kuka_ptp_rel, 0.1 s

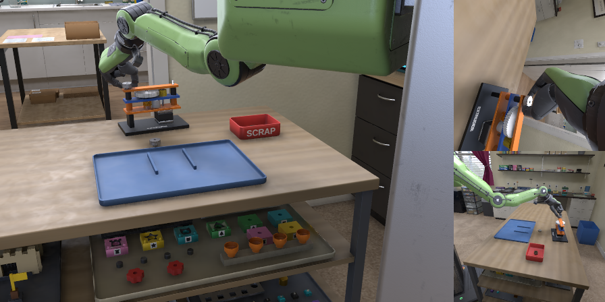R joints 42 17 62 -58 -45, 711 -396 986, 17 -65 -74, 92 37 -12, 10, tips 15 31 123, 15 67 125, 7 43 68, -10 40 60. Torso joints 785. Base. Camera -135 445 1245, 51 -78 -36, -84 -54 -1

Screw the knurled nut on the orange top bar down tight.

PTP_REL {A1 3.49, A2 0.11, A3 -4.86, A4 -1.99, A5 6.14}
GRIP(0.0)
SET_thumb({thumb_x 0.7, thumb_y 0.6, thumb_z -1.1})
SET_index({index_x 0.8, index_y -1.4, index_z -1.0})
SET_ring({ring_x 0.0, ring_y 1.0, ring_z -1.4})
